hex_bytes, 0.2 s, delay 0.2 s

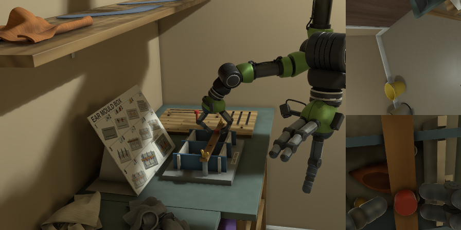R 137 600 1562, 7 100 -2, 96 -7 -26, 32, tips 0 -25 130, 12 24 131, -12 24 131. L 211 365 739, -52 69 -50, 50 72 48, 126, tips 0 75 145, 12 -74 147, -12 -74 147. Base. Camera 690, -2 31 95, 100 5 0

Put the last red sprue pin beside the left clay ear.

95477571080C813890BF3800800800800800800800800800800800800800800800000800800800800800800800800800800800800
